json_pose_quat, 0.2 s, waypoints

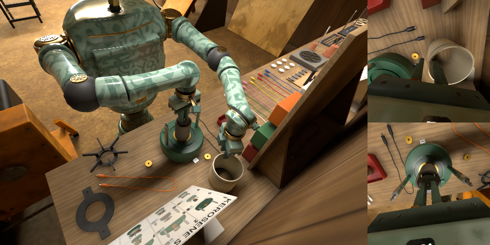R 423 50 192, 0 0 -100, -1 -100 0, 12. L 616 111 130, 1 0 -100, 87 -50 1, 24. Base. Camera 782 -257 746, -47 41 -78, 60 80 6
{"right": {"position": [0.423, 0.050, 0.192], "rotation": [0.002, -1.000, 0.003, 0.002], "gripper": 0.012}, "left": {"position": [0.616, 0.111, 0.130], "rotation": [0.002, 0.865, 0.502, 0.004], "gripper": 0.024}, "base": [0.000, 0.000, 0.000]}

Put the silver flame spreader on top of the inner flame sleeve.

{"right": {"position": [0.424, 0.050, 0.193], "rotation": [0.003, -1.000, 0.005, -0.003], "gripper": 0.007}, "left": {"position": [0.617, 0.110, 0.119]}}
